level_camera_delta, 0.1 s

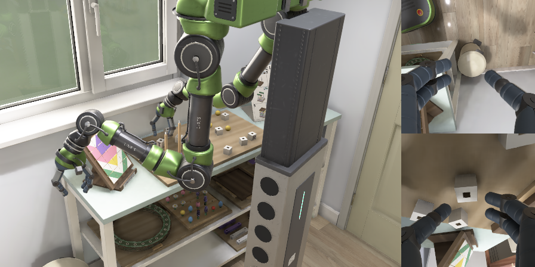R -155 996 1735, -16 93 -35, 91 0 -42, 44, tips 0 -31 146, 12 30 147, -12 30 146. L -370 825 1078, 0 100 0, -88 -1 -47, 43, tips 0 31 145, 12 -30 146, -12 -30 146. Base. Camera 1075, 2 49 87, 100 -3 0

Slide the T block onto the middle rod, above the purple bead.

R500503500500500500499t500501500i500501500m500500500 L500500500500500500501t500500501i500501500m500501500 B500500500
